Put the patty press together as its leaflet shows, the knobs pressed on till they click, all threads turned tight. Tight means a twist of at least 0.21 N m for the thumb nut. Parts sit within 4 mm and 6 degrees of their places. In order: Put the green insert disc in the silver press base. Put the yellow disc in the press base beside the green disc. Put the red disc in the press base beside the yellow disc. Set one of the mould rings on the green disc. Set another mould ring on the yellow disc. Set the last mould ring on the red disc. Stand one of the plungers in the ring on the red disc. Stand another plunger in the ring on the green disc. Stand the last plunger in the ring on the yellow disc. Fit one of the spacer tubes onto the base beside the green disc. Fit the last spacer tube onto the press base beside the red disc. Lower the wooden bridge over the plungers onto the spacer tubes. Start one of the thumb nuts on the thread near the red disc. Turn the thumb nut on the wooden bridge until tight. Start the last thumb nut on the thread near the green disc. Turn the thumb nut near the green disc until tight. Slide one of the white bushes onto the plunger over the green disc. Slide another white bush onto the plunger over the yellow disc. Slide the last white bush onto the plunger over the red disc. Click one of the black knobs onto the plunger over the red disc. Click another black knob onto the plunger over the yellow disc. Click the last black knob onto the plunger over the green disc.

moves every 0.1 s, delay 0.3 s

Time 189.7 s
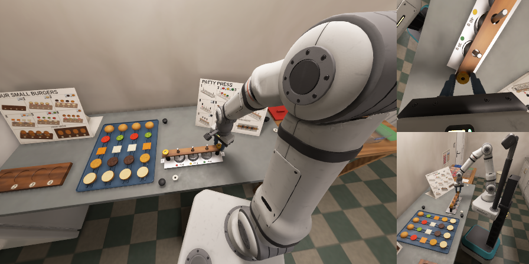C552 R530649341500600500429500570036e542518283 E515552

hold
hold
hold
R500500499500513500500
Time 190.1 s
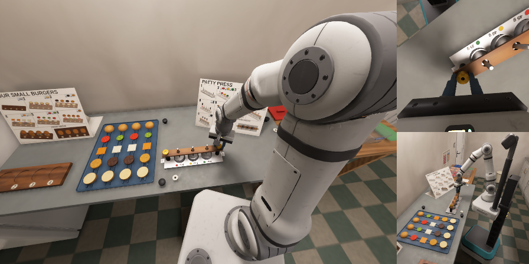C552 R530649342500600500406500533028e542518284 E515552

R500500499500536500500
R500500499500553500500
R500500499500559501500
R500500499500560501500
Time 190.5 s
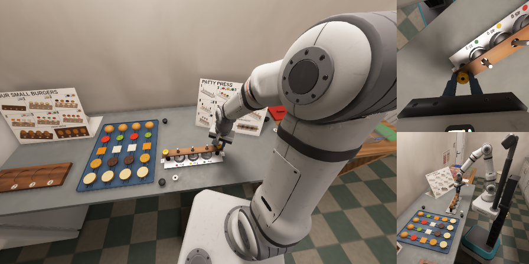C552 R530649342500600500410500544028e541518283 E515552

R500500499500561501500
R500500500500561500500
R500500500500560500500
R500500500500560500500
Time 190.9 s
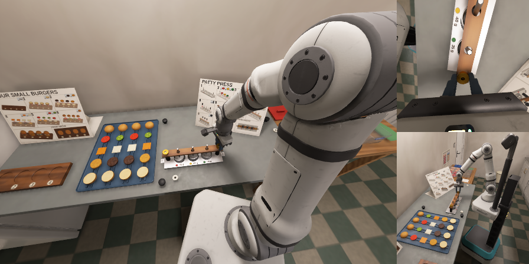C552 R530649342500600500472500596028e541518283 E515552

R500500500500560501500
R500500500500560501500
R500500500500561500500
R500500500500561500500
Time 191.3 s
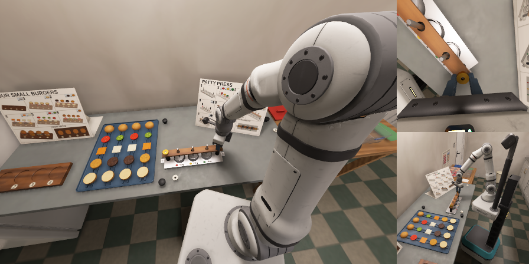C552 R530649342500600500553500585028e541518284 E515552

R500500500500561501500
R501500500500560501500
R501500500500560501500
R501500500500560501500
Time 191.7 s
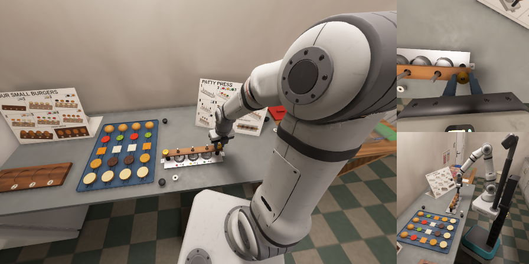C552 R530649342500600500599500516028e541518284 E515552

R501500500500561501500
R501500500500561500500
R501500500500561500500
R501500500501560500500
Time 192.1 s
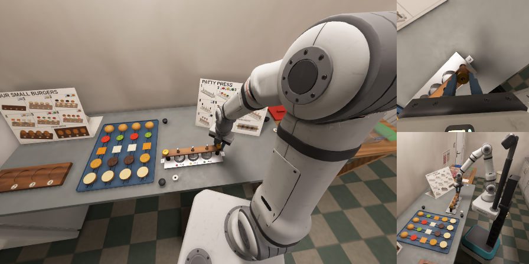C552 R530649342500600500578500437028e542519284 E515552

R501500500501560500500
R501500500500560500500
R501500500500561500500
R501500500500561500500
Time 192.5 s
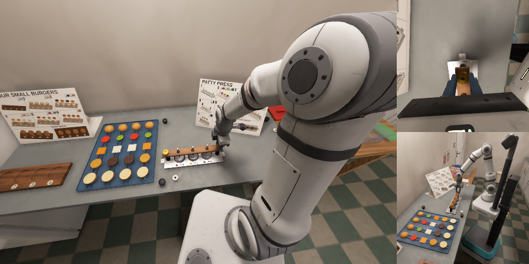C552 R530650342500600500504500400028e542519284 E515552

R501500500500560501500
R501500500500547501500
R501500500500525500500
R501500500500508500500
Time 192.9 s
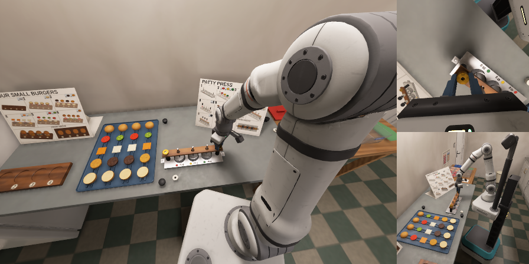C552 R530650342500600500428500431028e541519284 E515552

hold
hold
R501500500500500500510
R501500500500500500508
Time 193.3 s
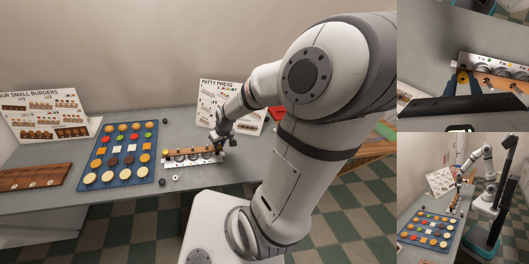C552 R530650342500600500409500458027e542519284 E515552

hold
hold
R500500500500495500500
R500500499500476500500
R500500500500455500500
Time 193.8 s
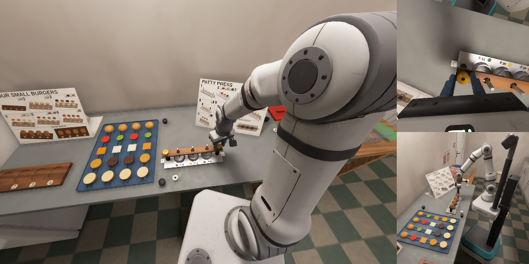C552 R530650342500600500409500458035e541519284 E515552

R500500500500443499500
R499500500500440499500
R499500500500440500500
R500499500500440500500
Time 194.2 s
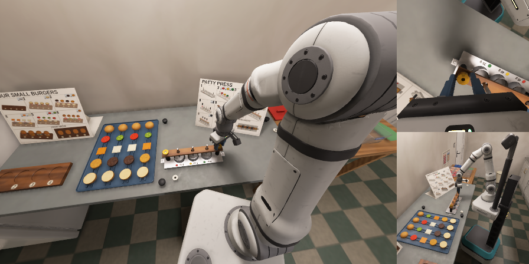C552 R530650341500600500426500432035e541519284 E515552

R501499500500440500500
R500500500500439500500
R500500500500439500500
R500500500500440500500
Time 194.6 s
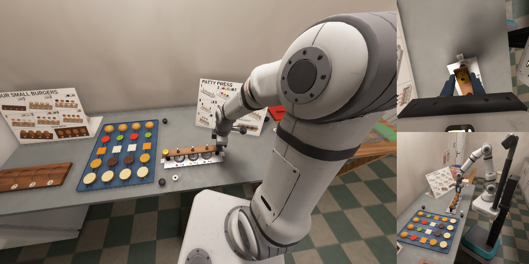C552 R530650342500600500501500400035e541519284 E515552

R500500500500440499500
R500500500500440499500
R500500500500440500500
R500499500500440500500
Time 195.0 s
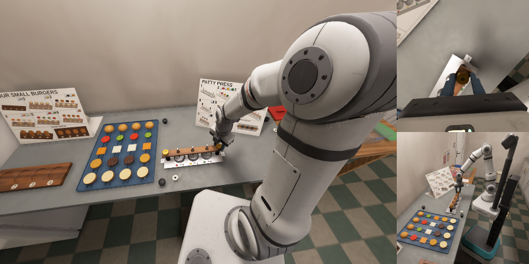C552 R530650342500600500576500435035e541519284 E515552

R500500500500440500500
R500500500500439499500
R500500500500440499500
R500499499500440500500
